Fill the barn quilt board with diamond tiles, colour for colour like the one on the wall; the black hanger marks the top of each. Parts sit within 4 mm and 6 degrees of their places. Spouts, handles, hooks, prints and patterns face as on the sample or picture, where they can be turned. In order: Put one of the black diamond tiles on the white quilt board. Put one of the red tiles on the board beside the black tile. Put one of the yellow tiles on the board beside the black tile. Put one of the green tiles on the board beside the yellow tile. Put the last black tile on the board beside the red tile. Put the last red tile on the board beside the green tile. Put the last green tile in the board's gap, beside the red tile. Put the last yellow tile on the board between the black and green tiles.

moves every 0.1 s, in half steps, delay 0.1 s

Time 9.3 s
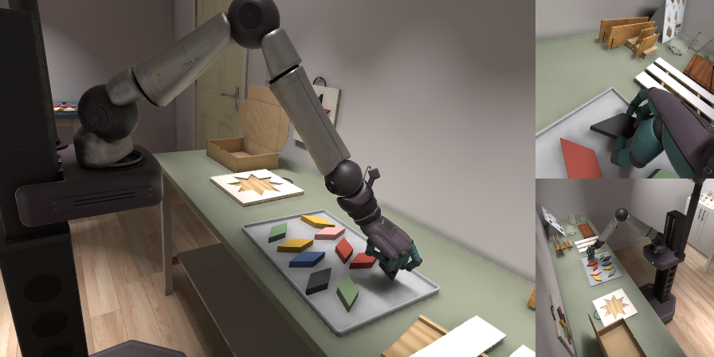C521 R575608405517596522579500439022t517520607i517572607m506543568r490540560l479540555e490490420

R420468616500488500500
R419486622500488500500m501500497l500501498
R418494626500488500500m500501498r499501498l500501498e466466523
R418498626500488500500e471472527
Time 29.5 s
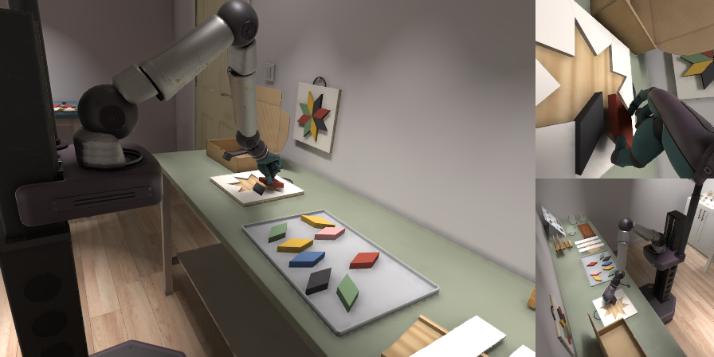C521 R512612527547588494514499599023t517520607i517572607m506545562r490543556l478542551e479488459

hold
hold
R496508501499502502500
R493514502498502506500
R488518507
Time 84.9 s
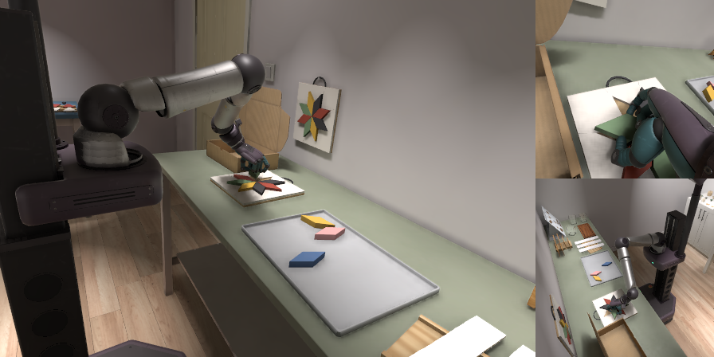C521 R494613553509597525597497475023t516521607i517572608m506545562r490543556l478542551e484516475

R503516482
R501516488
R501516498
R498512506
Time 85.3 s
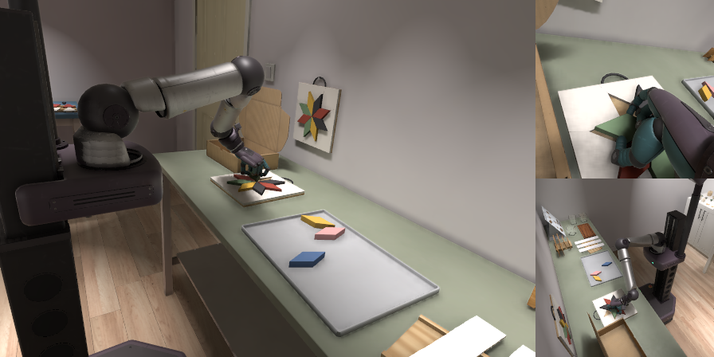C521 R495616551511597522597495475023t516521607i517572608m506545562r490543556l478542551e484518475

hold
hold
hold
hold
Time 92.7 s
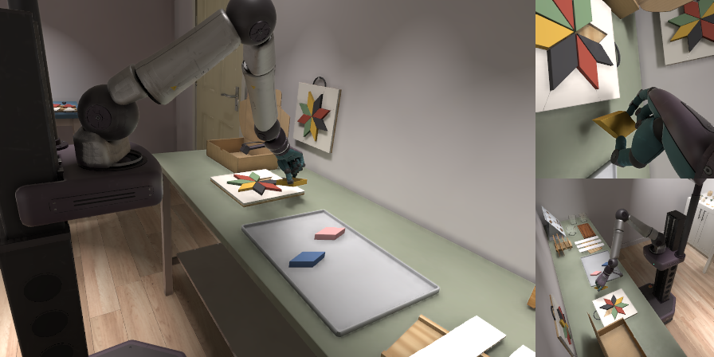C521 R527601508545588487522504598023t517520607i517572607m506545563r490541557l479541551e488488427

R443498619502446501500e496510570
R443500617502446501500r500502499
R441506616502448501500
R444512615502448501500
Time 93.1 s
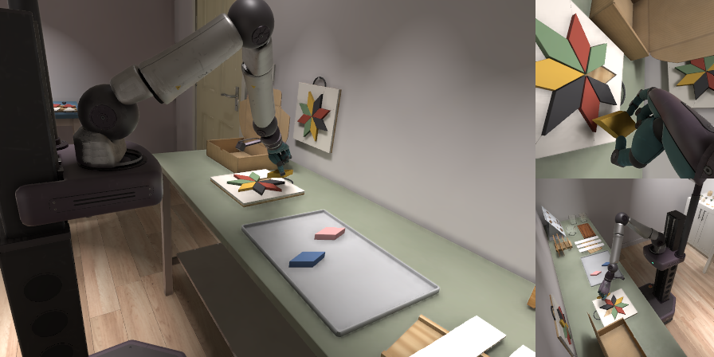C521 R519601525547588499495504600023t517520607i517572607m506545563r490542556l478542551e487489439

R445524611502446501500
R452536601500448500500
R463546577501450498500
R475548551501456498500
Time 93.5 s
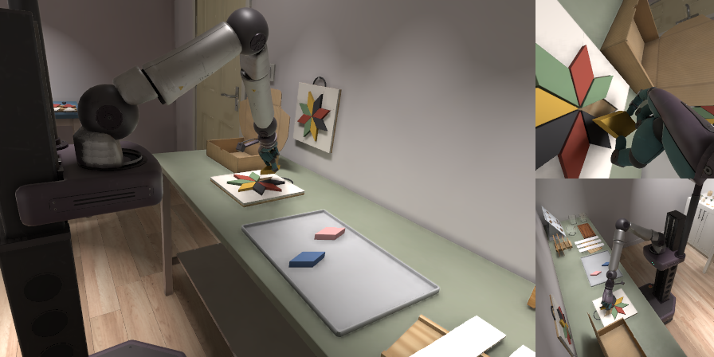C521 R510605546544588514463504593023t517520607i517572607m506545563r490543555l478542550e485492454

R487534523502470501500
R493518508
hold
hold
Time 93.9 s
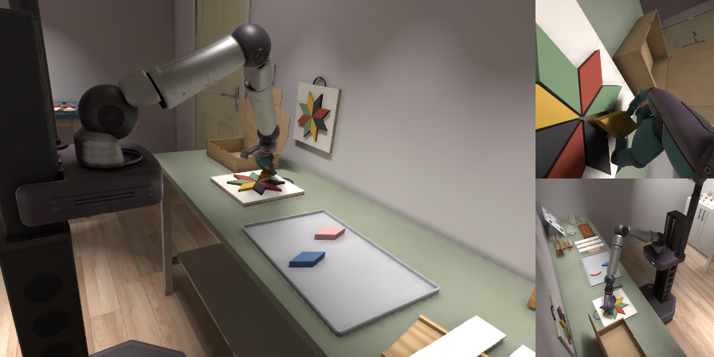C521 R507611552542588522449503586023t517520607i517572607m506545563r490543555l478542550e487499459

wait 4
R501498496
hold
hold
hold
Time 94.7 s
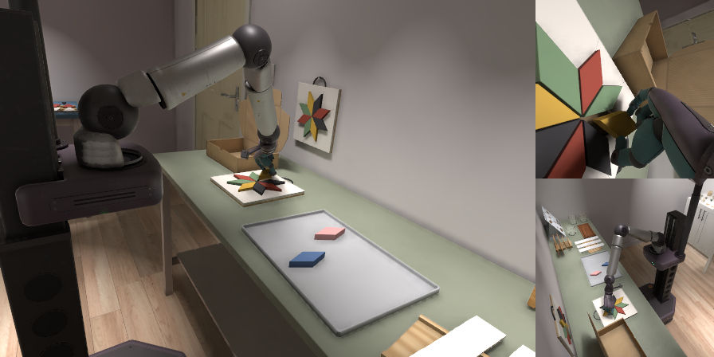C521 R508611552541588522448503586023t517520607i517572607m506545563r490543555l478542550e487500458

hold
R497506497496500501500
R493512494491502502500
R490516491489502501500
R489514486487502500500
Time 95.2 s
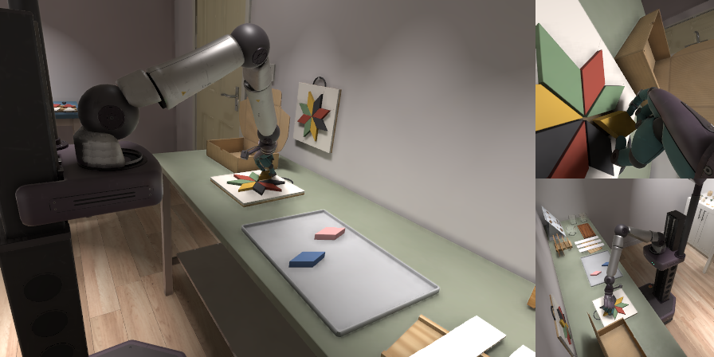C521 R507613551541589519449505586023t517520607i517572607m506545563r490543555l478542550e486499460

R491512487490500499500
R494510492492500500500
R499510498
R503508503
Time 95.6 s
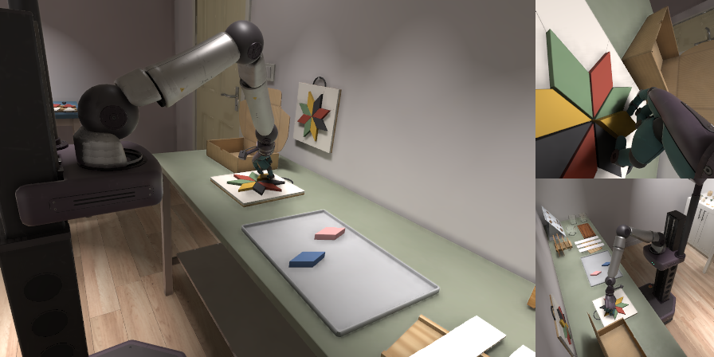C521 R506615550541590514449510586023t517520607i517572607m506545563r490543555l478542550e482498465

R501506502498500499500e491504518
Re492502514
hold
hold
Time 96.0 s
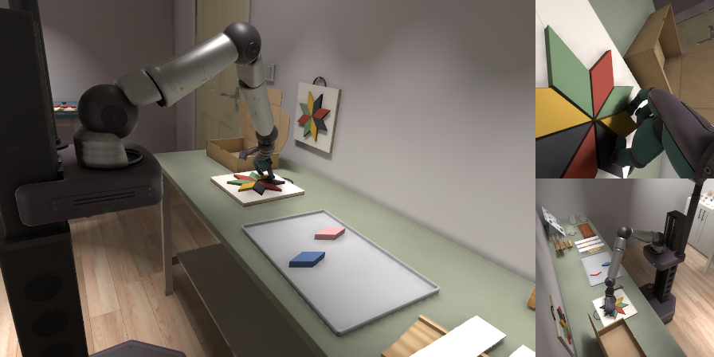C521 R506616550541590513449511585023t517520607i517572607m506545563r490543555l478542550e481498467

hold
R501498498t501509497i501492498
R501496498t500503499i500497499
Rt500499500i500501500
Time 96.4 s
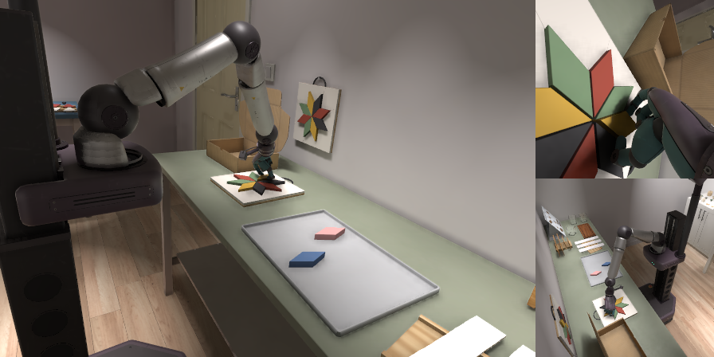C521 R506616550541590513449511585023t517521607i517572608m506545563r490543555l478542550e481498468

Rt499496500i500503500
R501494498t498495501i500505500
R499490498t499495501i499506501m500499505r500498504l500499503
R499472496t500497501m500499506
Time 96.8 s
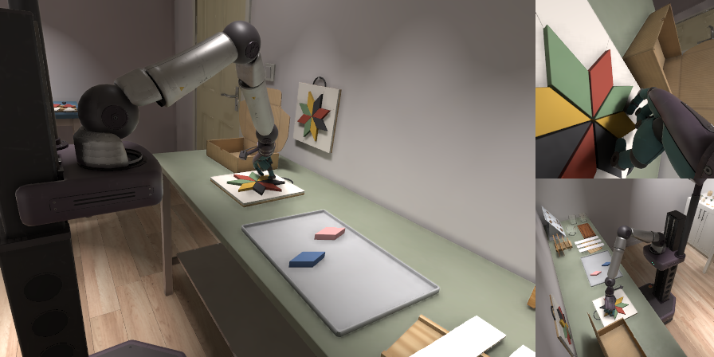C521 R506616550541590513449511585028t516517607i517575608m506545563r490543555l478542550e481498468

R496448491t500497503i498504505m500500506r500498507l501498506
R490418476t500494511i499511516m500500506r500500504l500499503
R481394457t499489515i499511515m500500505r500500502
R473384436t498490512i500507509m500499504r500500502l500500502e446398443
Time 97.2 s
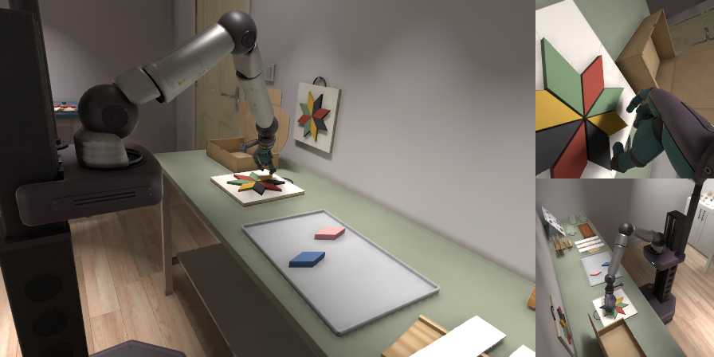C521 R506607549541590513449511585040t516511615i515587621m506544571r490541562l478540556e478492466

R467384422t502494506i500502502e438396432
R462390414t501498502r500500502e434400425
R461396412t502499501r500500502l500500502e431410424
R467412422e434426433
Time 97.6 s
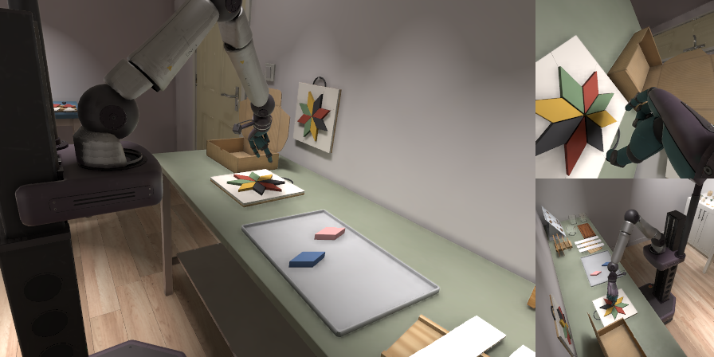C521 R501591539541590513449511585050t516502624i515592625m506543574r490541564l478540558e469476455

R472432438t499500500r500499501l501500501e444444448
R483460460r500499501e463468470
R492480479
hold
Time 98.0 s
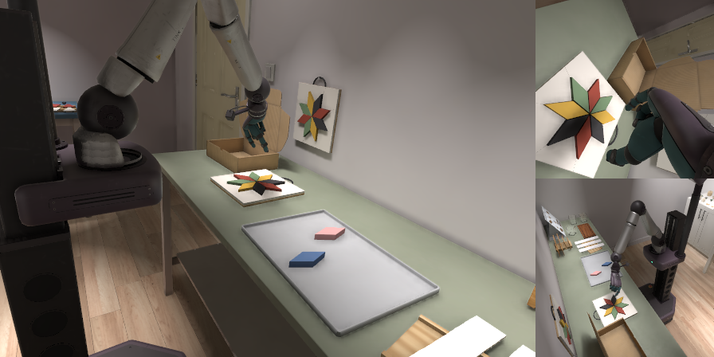C521 R496579528541590513449511585050t516502625i515592625m506543574r490540566l479540559e460465446

hold
hold
hold
hold
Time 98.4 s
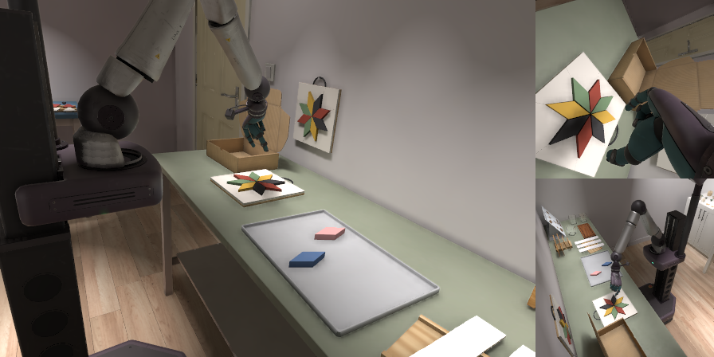C521 R496578527541590513449511585050t515502625i515592625m506543574r490540566l479540559e459465445

hold
hold
hold
hold
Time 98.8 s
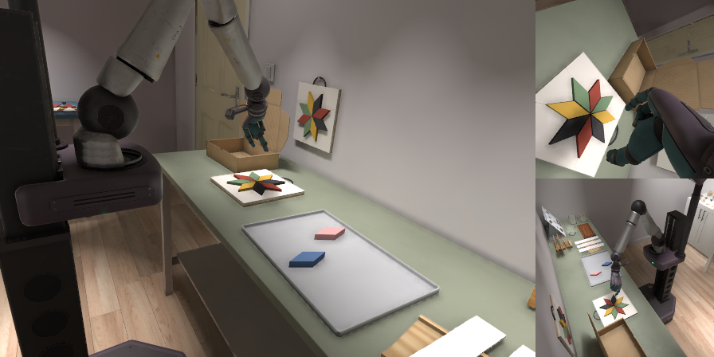C521 R496578527541590513449511585050t515502625i515592625m506543574r490540566l479540559e459465445

done
